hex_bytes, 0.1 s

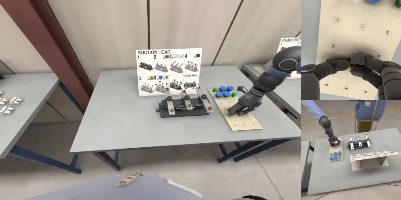R 523 568 383, 1 100 -1, 97 -1 23, 4, tips 0 -16 158, 15 9 159, -15 11 159. Base. Camera 577, 0 75 66, 100 1 0

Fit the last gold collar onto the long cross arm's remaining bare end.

800800800800800800FFB800800800800800800800800800800800800
